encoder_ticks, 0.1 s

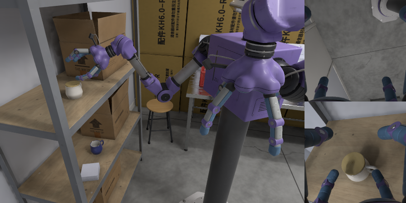R joints 35 12 113 34 -100 -165, 757 -348 648, 90 -14 -41, -43 -36 -83, 116, tips 0 -67 179, 68 0 179, 0 68 179, -68 0 179. L joints 24 135 129 -72 102 -95, 328 363 694, 0 0 -100, 0 -100 0, 195, tips 0 110 179, 110 0 179, 0 -110 179, -110 0 179. Camera 689 711 1001, -27 -83 -49, -95 31 0
2450,2187,3332,2429,911,171,116,0,-67,179,68,0,179,0,68,179,-68,0,179,2321,3587,3516,1226,3212,962,195,0,110,179,110,0,179,0,-110,179,-110,0,179

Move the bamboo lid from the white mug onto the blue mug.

2550,2106,3239,2384,749,189,116,0,-68,179,68,0,179,0,68,179,-68,0,179,2322,3581,3515,1223,3215,963,195,0,110,179,110,0,179,0,-110,179,-110,0,179
